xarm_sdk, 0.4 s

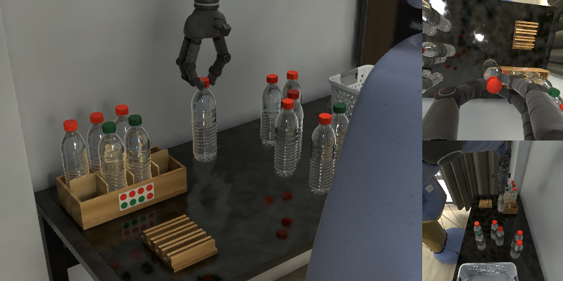R 709 -100 1076, 1 6 -100, 14 99 6, 20, tips 0 -21 176, 15 20 177, -15 22 178. Camera -353 852 1643, 65 -60 -46, -68 -73 -2
arm.set_servo_cartesian([708.8, -100.2, 1075.6, 176.3, -0.1, 171.9])
arm.set_gripper_position(110)
arm.move_thumb(0.0, -21.4, 175.5)
arm.move_index(15.2, 19.8, 177.3)
arm.move_middle(-15.2, 21.8, 177.8)

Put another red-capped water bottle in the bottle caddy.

arm.set_servo_cartesian([797.8, -58.7, 1099.4, 176.1, 0.6, 171.9])
arm.set_gripper_position(30)
arm.move_thumb(0.0, 6.3, 162.6)
arm.move_index(15.2, -0.8, 169.1)
arm.move_middle(-15.2, -2.0, 167.9)
